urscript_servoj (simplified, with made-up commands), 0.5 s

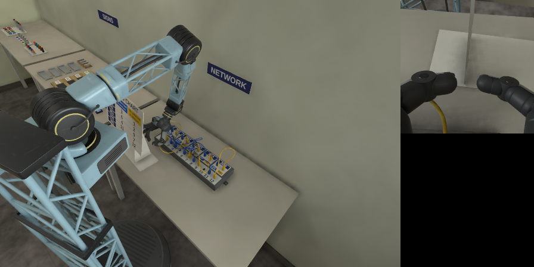R joints 20 75 22 97 -14 58 -64, 490 34 92, -69 23 -69, 32 95 0, 23, tips 0 -24 158, 30 125 157, 0 22 160, -30 123 159. Torso joints 773. Base. Camera -250 -558 1050, 68 26 -69, 41 -91 6
servoj([0.3568, 1.3168, 0.3841, 1.6845, -0.2451, 1.0074, -1.1181])
rq_move(217)
set_thumb([0.000, -0.024, 0.158])
set_index([0.030, 0.125, 0.157])
set_middle([0.000, 0.022, 0.160])
set_ring([-0.030, 0.123, 0.159])
set_torso([0.773])
set_base([0.000, 0.000, 0.0000])

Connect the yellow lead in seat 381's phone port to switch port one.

servoj([0.3544, 1.3240, 0.3801, 1.6926, -0.2504, 0.9855, -1.1169])
rq_move(222)
set_thumb([0.000, -0.023, 0.158])
set_index([0.030, 0.124, 0.157])
set_middle([0.000, 0.020, 0.160])
set_ring([-0.030, 0.125, 0.157])
set_base([0.000, 0.000, -0.0002])
